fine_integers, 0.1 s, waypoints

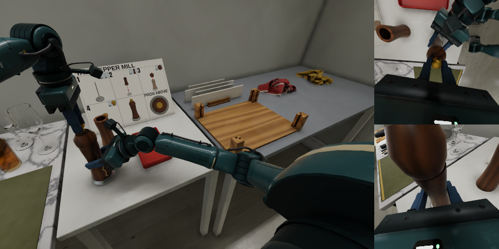R 572 5 95, 52 73 -44, 81 -58 0, 45. L 569 2 237, 0 1 -100, -97 26 0, 24. Base. Camera 102 -48 511, 67 -44 -60, -55 -83 0
57240,510,9468,-20646,-10619,-12872,4533,56878,249,23691,-19060,24906,138,2437,0,0,0

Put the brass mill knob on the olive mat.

57260,513,9436,-20692,-10643,-12816,3571,56828,168,23791,-24708,19355,155,38,16,-42,-5
